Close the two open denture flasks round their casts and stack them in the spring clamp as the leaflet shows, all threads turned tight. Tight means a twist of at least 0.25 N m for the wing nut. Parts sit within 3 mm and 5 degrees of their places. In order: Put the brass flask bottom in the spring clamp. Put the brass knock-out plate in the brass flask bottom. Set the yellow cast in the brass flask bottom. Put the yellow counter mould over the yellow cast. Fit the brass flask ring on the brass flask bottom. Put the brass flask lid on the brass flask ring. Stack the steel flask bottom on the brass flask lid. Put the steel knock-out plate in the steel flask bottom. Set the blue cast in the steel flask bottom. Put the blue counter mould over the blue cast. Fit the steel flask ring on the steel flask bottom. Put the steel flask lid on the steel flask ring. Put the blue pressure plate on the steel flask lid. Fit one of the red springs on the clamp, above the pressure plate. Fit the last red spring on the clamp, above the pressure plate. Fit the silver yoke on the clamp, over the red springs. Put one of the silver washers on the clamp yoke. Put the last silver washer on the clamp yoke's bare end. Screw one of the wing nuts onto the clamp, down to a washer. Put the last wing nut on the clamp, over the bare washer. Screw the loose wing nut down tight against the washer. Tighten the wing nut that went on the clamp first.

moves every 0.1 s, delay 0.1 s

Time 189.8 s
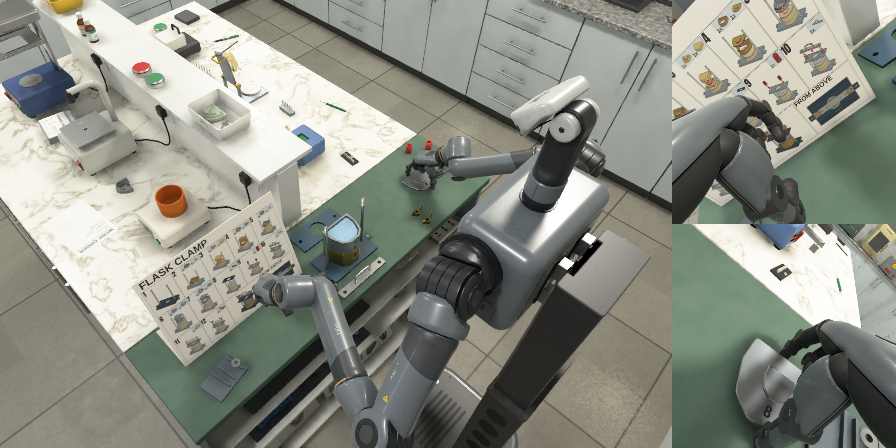C551 R571821558499600501427499568057t516495623i528593625m506544574r487540566e661737501 L460790418499600501571501430027t517483608i527424609m506456575r487460567e521741321

Ri498476499m500500497r500500497
Rm500500497r500500497
Rm500500497r500500497
Rm500500497r500500497
hold
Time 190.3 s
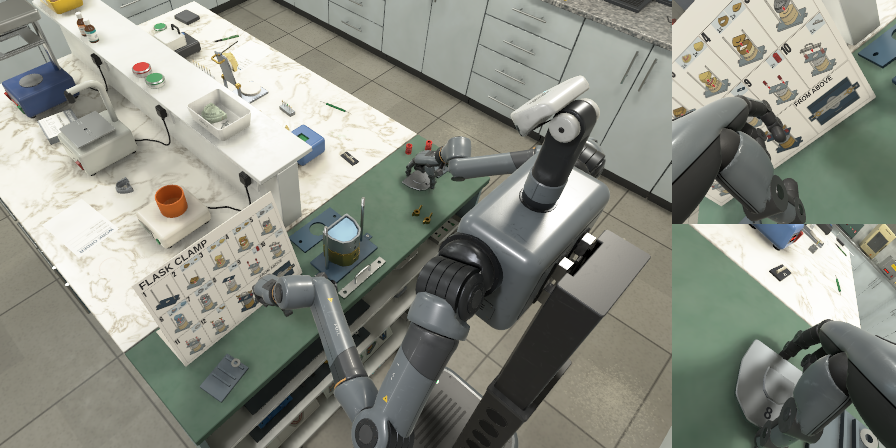C551 R571821558499600501427499569055t515496623i528592625m506544569r487540561e661737501 L460790418499600501571501430027t517483608i527424609m506456575r487460567e521741321

Rt503527501m500500497r500501497
R501501500
R501497500
R501497501500500500500m500500497r500501499
hold
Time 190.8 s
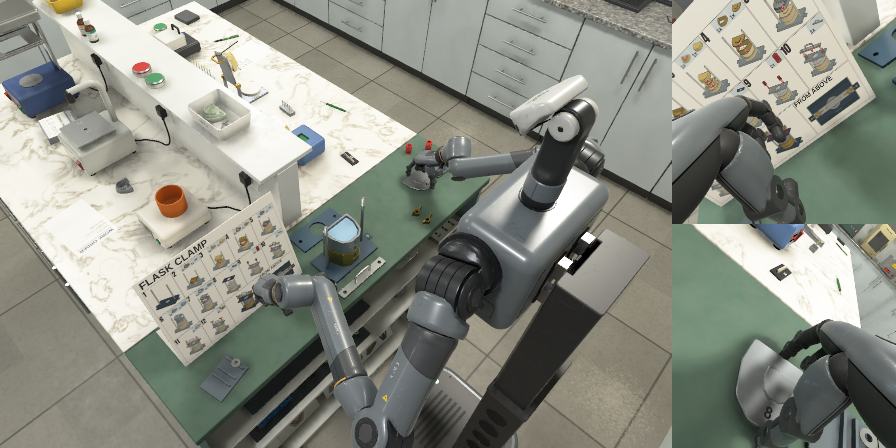C551 R571821559500600500427499569055t515497623i528592625m506544566r487541558e661736501 L460790418500600501571501430027t517483608i527424609m506456575r487460567e521741321

hold
R499495499t504526501m500501499r500501499
R497484498
R493472496
R481467487
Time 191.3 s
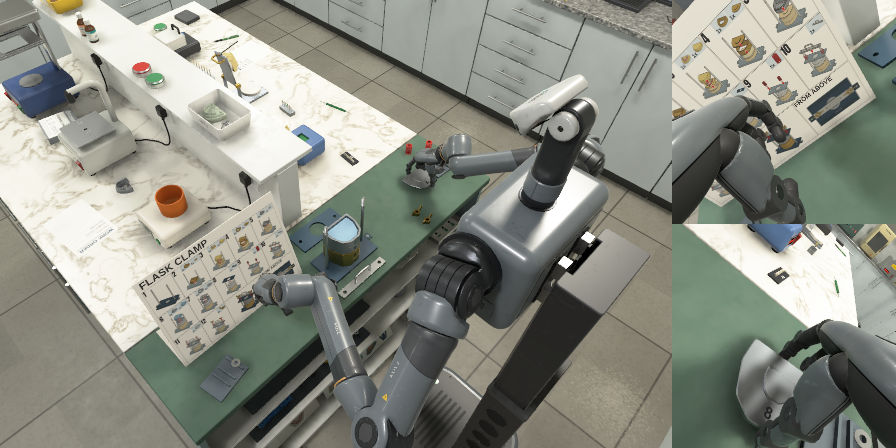C551 R570815558499600501427499569055t515497623i528592625m506545563r486543557e662734502 L460790418499600501571501430027t517483608i527424609m506456575r487460567e521741321

R468471477
R460474472e484506505
R457476471e480508506
R457477472e477510505
R458477471e474511504
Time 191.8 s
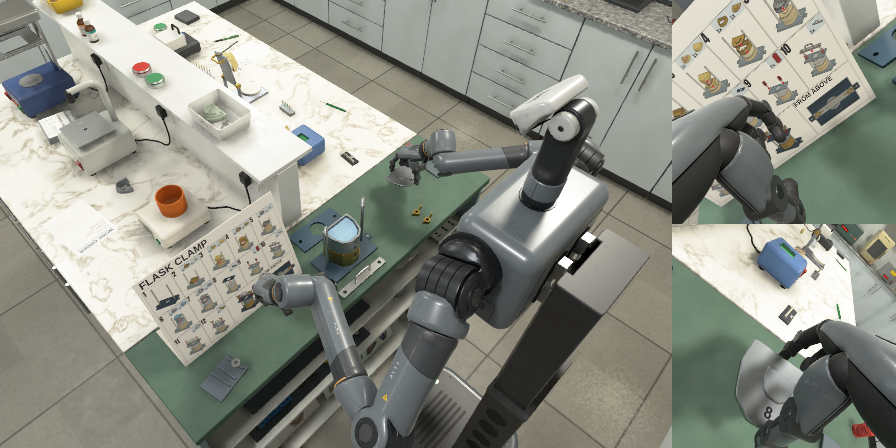C551 R550802544500600501427499569055t515497623i528592625m506545563r486543557e654737504 L460790418500600501571501430027t517483608i527424609m506456575r487460567e521741321

R459476471e471511504
R459476471e468510504
R459476471e465509503
R458476471e463508502
R458480469e461508501
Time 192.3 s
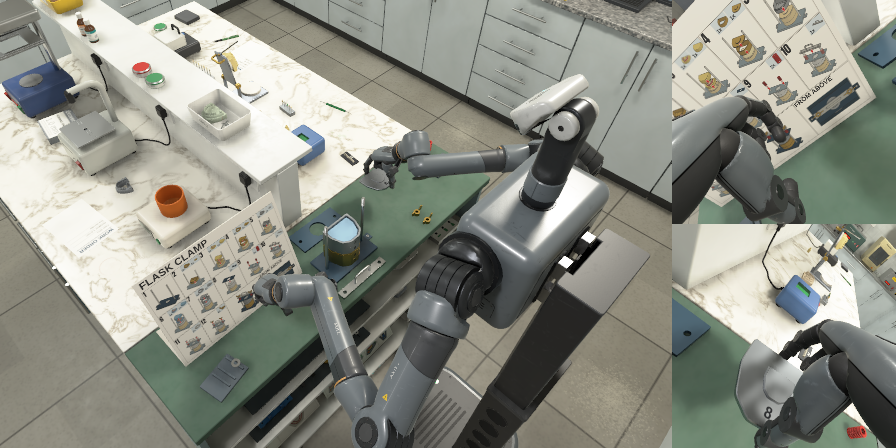C551 R528790529500600501427499569055t515497623i528592625m506545563r486543557e637743505 L460790418499600501571501430027t517483608i527424609m506456575r487460567e521740321

R459482468e459507499
R460486466e458506495
R460489464e458504492
R462493461e459504489
R465496458e461504487
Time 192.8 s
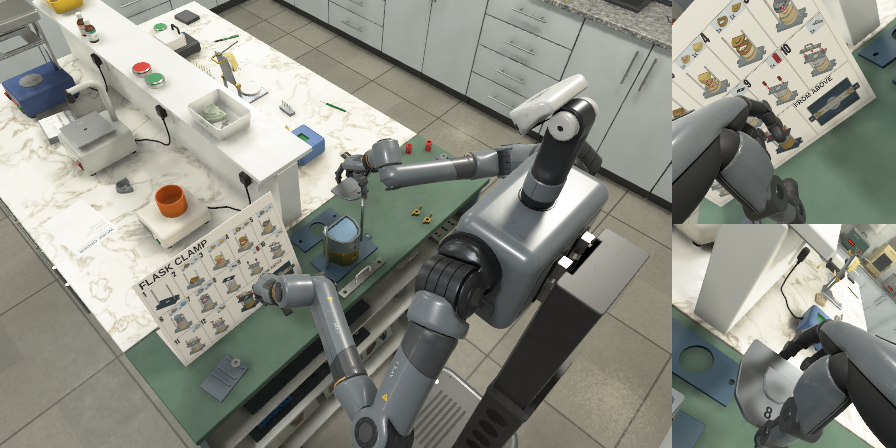C551 R506784511500600501427499568055t515497623i528592625m506545563r486543557e615746502 L460790418499600501571501430027t517483608i527424609m506456575r487460567e521740321

R473497454e468506485
R484497450e477507484
R502498450e492509485
R515497454t505526501i498476499e504511488
R519498463e508510491
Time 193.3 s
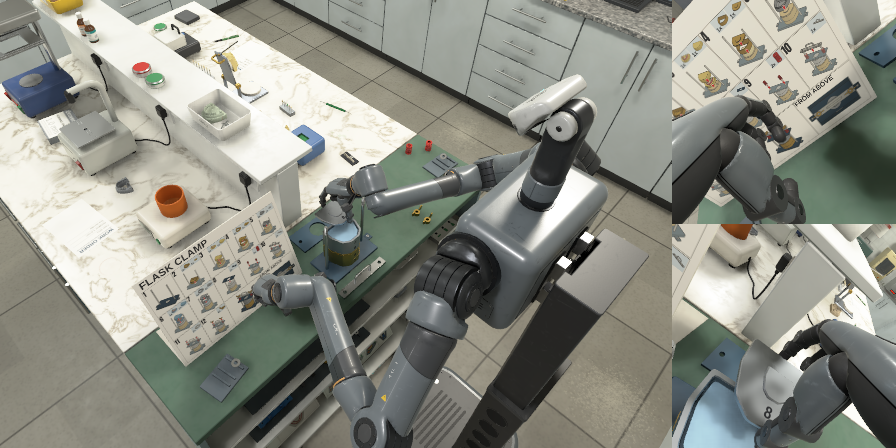C551 R501784485499600502427498568055t516497623i528592625m506545563r486543557e606750494 L459790418500600501571501430027t517483608i527424609m506456575r487460567e521740321

R516498473e506507493
R509499486e504504496
Re501501499
hold
hold
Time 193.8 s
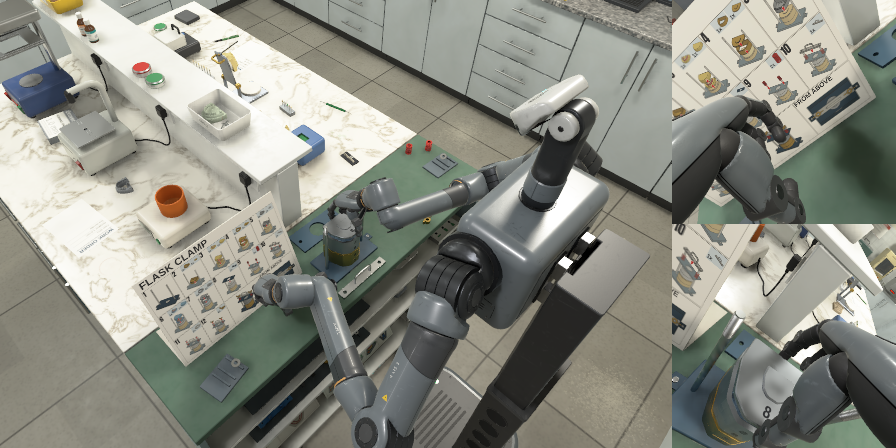C551 R505784478499600501427499568055t517497623i528592625m506545563r486543557e608752492 L460790418500600501571501430027t517483608i527424609m506456575r487460567e521740321

hold
R501500500
R501502500500500499500
R500504500t502526501
R500504500500500499500
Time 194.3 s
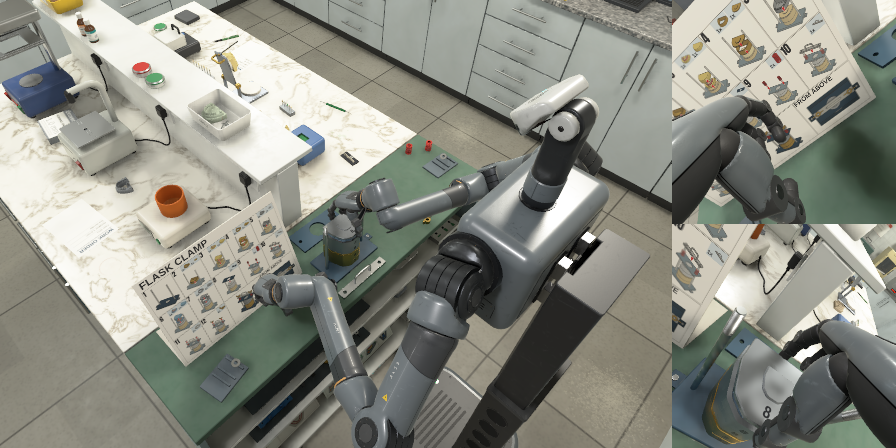C551 R505785478500600501427500568055t517497623i528592625m506545563r486543557e608752492 L460790418500600501571501430027t517483608i527424609m506456575r487460567e521740321

R500504499
R501503499
R501503500
R501503500
R500503500
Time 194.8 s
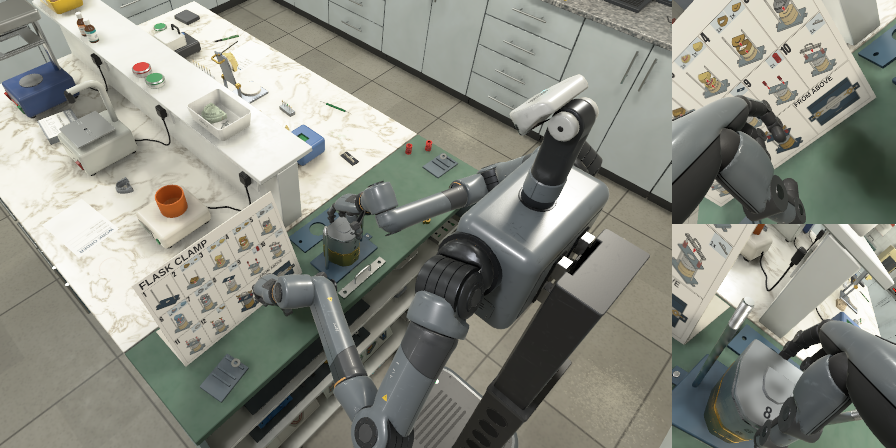C551 R505788478501600501427500568055t516497623i528592625m506545563r486543557e608753492 L460790418500600501571501430027t517483608i527424609m506456575r487460567e521740321

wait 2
Rt503525501i498478500
R501503500t501512502i499489501
R501504500t500499500i500501500
hold
Rt500498500i500501500
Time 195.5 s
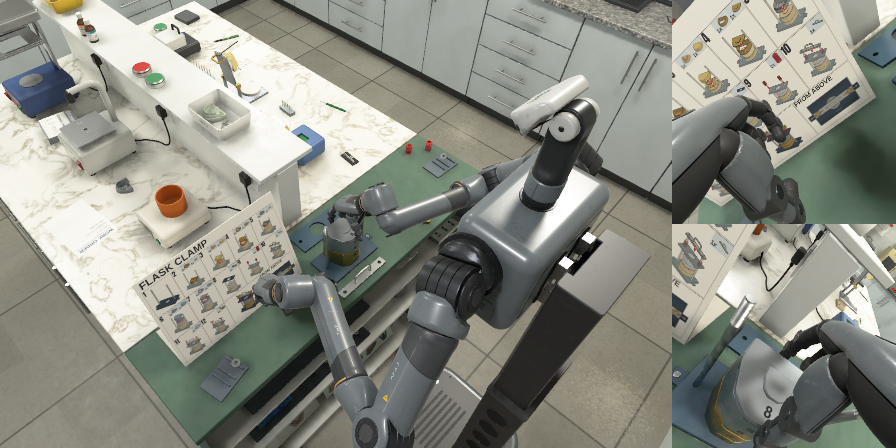C551 R505788478501600501427499568058t516495623i528594625m506545563r486543557e608753491 L460790418499600501571501430027t517483608i527424609m506456575r487460567e521740321

Rt500498500i500501500
R500499500t500497500i500502500
R500491500t501497500i501505500m500499505r500499504
R500483500t501499500m500498507r500498506
R500481500m500499508r500498507
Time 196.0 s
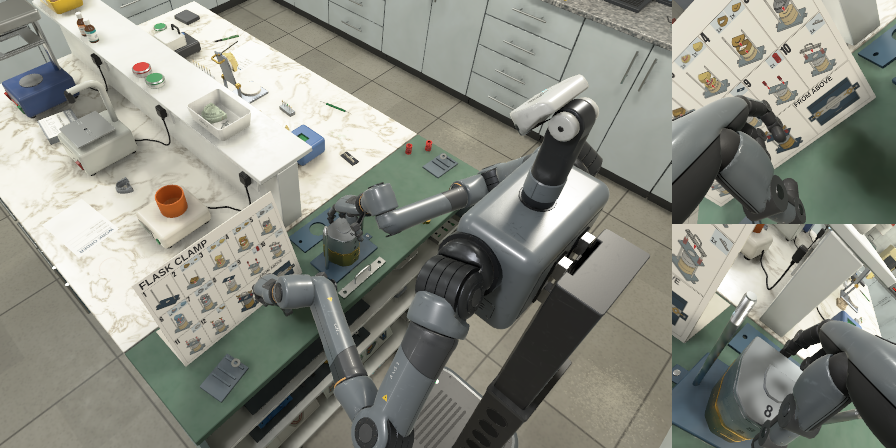C551 R505787478501600501427500568064t516491623i528599625m506544566r487542558e608753492 L460790418500600501571501430027t517483608i527424609m506456575r487460567e521740321

R500484500t500502500m500500506r500499505
R500490500t500501500m500501505r500500504
R500496500r500500503
hold
hold
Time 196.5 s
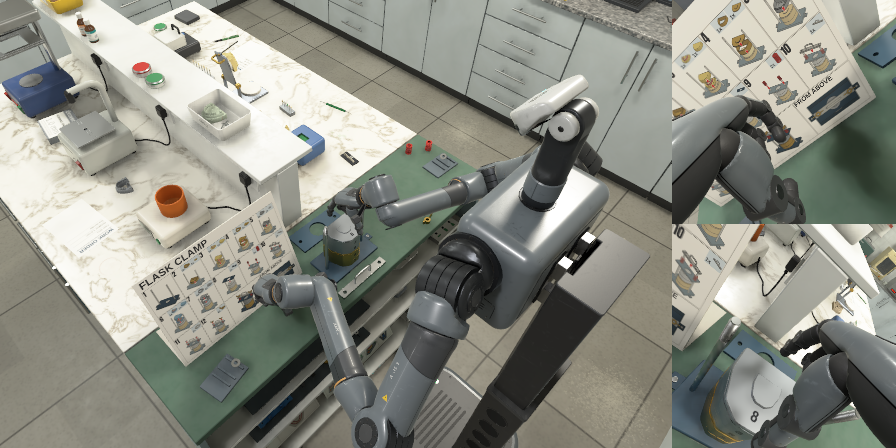C551 R505781478501600501427500568063t517493623i528600625m506544575r487540566e607752492 L460790418499600501571501430027t517483608i527424609m506456575r487460567e521740321

hold
Rt500499500i500501500
Rt500498500i500502500
Rt500496499i500504499
Rt500496499i500504499
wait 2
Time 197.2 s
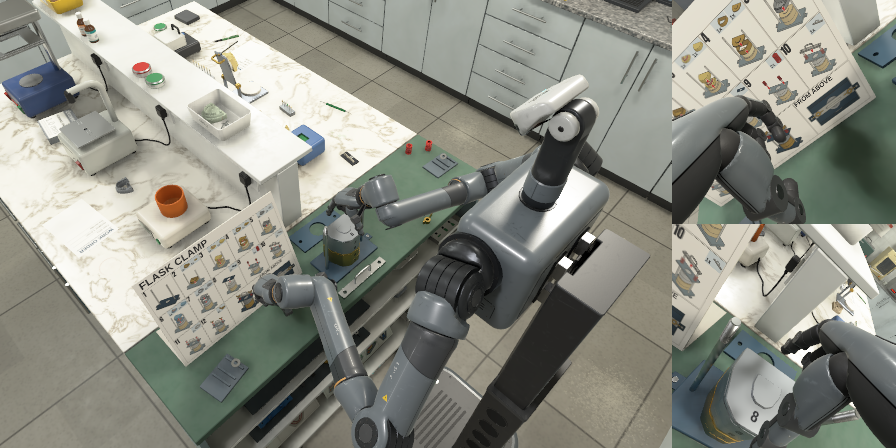C551 R505781478501600501427500568071t517487622i529606624m506544575r487540566e607752492 L460790418499600501571501430027t517483608i527424609m506456575r487460567e521740321

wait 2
R493500511500496499500t500504501i500497501e497493509 L492507491500499500500t500497500i500502500
R485500523500491499500t500509502i499492502 L483514482500497500500t500495500i500505500
R478499534499487499500t500514501i499489501 L474520474500495499500
R475500540498485498500t500512501i499488500 L470524470500493499500t500499500i500500501
R480499545498483498500i499490496 L468526466500493500500t500495499i500505499m500500499r500500499
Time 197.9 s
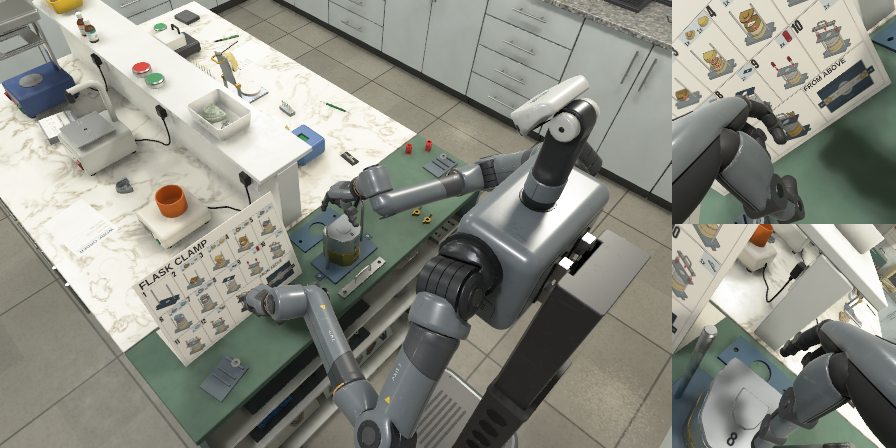C551 R498781488503600501418502557057t517497623i528595625m506544575r487540566e604746499 L452796410500600501575500434020t517479608i526429609m506456575r487460567e522740320

R490499546498482498500i499489490 L468526466500493500500t500501500i500501500m500500501r500500501
R504498544499483499500t500501497i499487485 L469524467500494500500t500499499i500504499m500501500r500500499
R515499542499483499500t500505492i499490487e519483521 L471523469499494501500t500492498i499509497m500500498r500500498
R524501539499482498500t500511485i500497493 L476518474499495501500t500499500i500501500m500500499r500500499
R528504536499483498500t500511485i500499498 L483513482500496500500i500497501m500500501r500500501
